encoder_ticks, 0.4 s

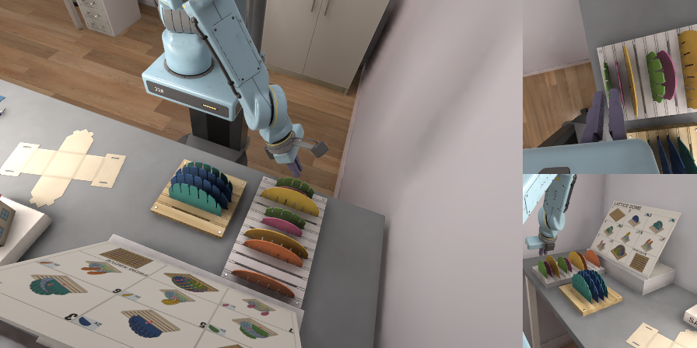R joints -24 43 34 113 -5 5 137, 374 459 912, 1 55 -84, 100 0 1, 8. Torso joints 531. Camera 779 448 1447, -56 -10 -82, -33 94 11
1780,2542,2439,3330,1990,2104,3612,8,531

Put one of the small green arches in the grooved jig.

1749,2567,2416,3323,2002,2076,3618,9,531
